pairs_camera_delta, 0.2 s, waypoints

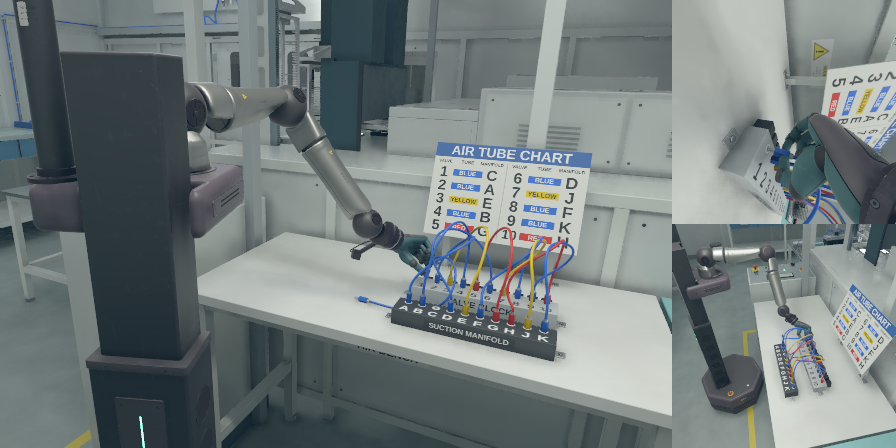R 254 133 1277, 66 75 -10, 43 -26 87, 1, tips 16 35 106, 18 58 109, 7 45 63, -10 43 55, -22 42 51. Base. Camera 554, 2 -96 -29

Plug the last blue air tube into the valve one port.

position x=-7 y=+5 z=+3 rotation rx=+0.0 ry=-0.2 rz=+0.7 grip=-1 thumb thumb_x=+5 thumb_y=+21 thumb_z=-14 index index_x=+6 index_y=-22 index_z=-18 middle middle_x=+0 middle_y=-1 middle_z=+0 ring ring_x=+0 ring_y=+0 ring_z=+0 little little_x=+1 little_y=+0 little_z=+0 | base forward=+0 left=+0 turn_left=+0.0
